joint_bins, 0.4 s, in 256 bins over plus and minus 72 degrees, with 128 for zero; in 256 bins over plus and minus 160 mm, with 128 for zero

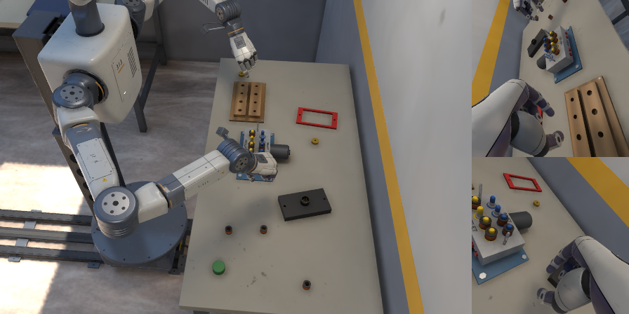R joints 76 55 -83 103 79 -50 13, 569 -175 116, -5 8 -100, 79 61 1, 14, tips 15 26 125, 15 67 126, 7 43 74, -10 40 66, -21 39 59. L joints 73 82 -77 126 87 -48 -27, 457 271 150, 24 11 -97, -42 91 0, 14, tips 15 -26 124, 15 -67 126, 6 -43 74, -10 -41 66, -21 -39 59. Torso joints 721. Base. Camera 628 -946 1144, -11 63 -77, 99 17 0

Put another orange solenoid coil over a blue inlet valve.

123 135 132 108 153 130 93 38 128 128 128 128 128 128 128 128 128 128 128 128 128 128 128 128 128 128 128 128 128 128 38 128 128 128 128 128 128 128 128 128 128 128 128 128 128 128 128 128 128 128
